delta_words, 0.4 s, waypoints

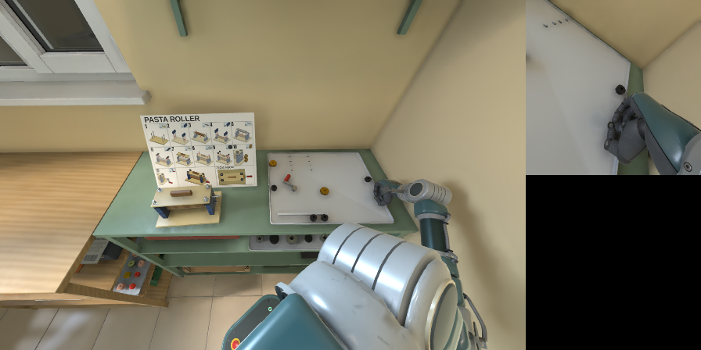R 466 619 388, -3 100 0, 11 0 99, 3, tips 18 33 106, 19 58 108, 6 44 67, -9 40 60, -21 40 54. Base. Head -39 50. Camera 619, 0 77 64, 100 0 0

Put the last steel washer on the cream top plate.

R left 7 up 15 near 1 ccw 1 close 3t500503498i501496498m500500498r499501499l500501498 B500500500
